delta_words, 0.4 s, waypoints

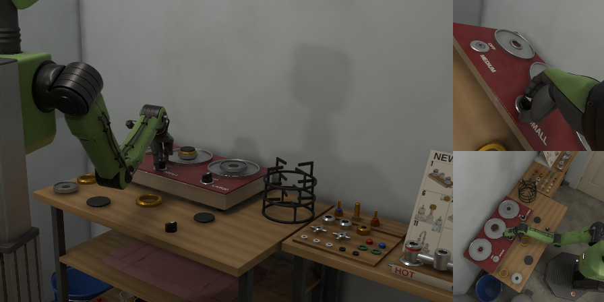R -215 659 1940, 0 100 0, 22 0 98, 43, tips 15 18 125, 24 76 125, 6 76 126, -10 41 62. Base. Camera 1559, 1 30 95, 100 -2 0

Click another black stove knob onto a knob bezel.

R right 5 up 29 away 19 tipaway 0 open 3t500499500i500501500m500501500r500500503 B500500500
